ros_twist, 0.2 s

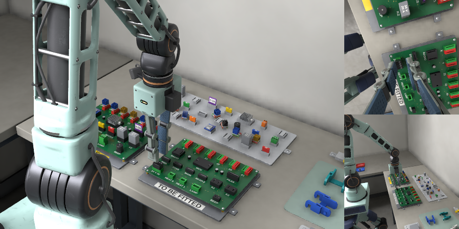R 339 73 66, 1 -1 -100, 100 5 1, 23. Base. Camera -336 -493 749, 66 51 -55, 63 -78 3

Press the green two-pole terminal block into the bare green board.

twist: {linear: {x: 0.131, y: 0.108, z: 0.050}, angular: {x: 0.00, y: 0.00, z: 0.00}}
gripper: {position: 0.023}
cmd_vel: {linear: {x: 0.000, y: 0.000}, angular: {z: 0.00}}
